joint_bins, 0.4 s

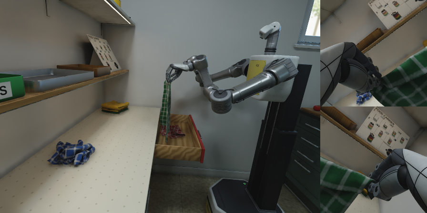R joints 45 49 -37 125 13 -89 64, 688 -232 1175, 45 -5 -89, 89 -9 45, 0, tips 18 46 133, 25 57 136, 6 56 135, -11 51 131. L joints 57 27 -48 116 5 -98 65, 688 42 1176, 45 0 -89, -89 0 -45, 0, tips 18 -45 134, 26 -57 136, 7 -56 136, -11 -51 131. Torso joints 800. Base. Camera 710 1224 1313, 2 -96 -26, -100 -4 7

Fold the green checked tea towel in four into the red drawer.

135 117 121 111 122 134 127 0 128 128 128 128 128 128 128 128 128 128 128 128 124 134 132 118 130 145 124 0 128 128 128 128 128 128 128 128 128 128 128 128 128 128 128 128
